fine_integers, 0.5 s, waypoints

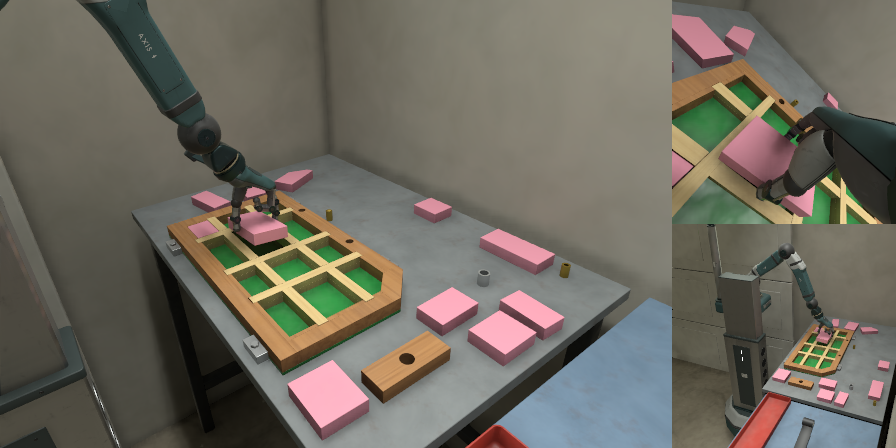R 68 -518 67, 0 10 -99, -1 -99 -10, 51, tips 15 1 124, 15 88 125, 6 44 67. Base. Camera -747 -164 524, 72 -50 -48, -59 -81 -5
6751,-51776,6725,-30398,149,34,5050,1479,54,12431,1469,8835,12513,633,4373,6718,0,0,0

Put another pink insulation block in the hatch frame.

5936,-51620,5574,-30382,155,164,3585,1490,538,12458,1492,8367,12529,631,4374,6708,0,0,0
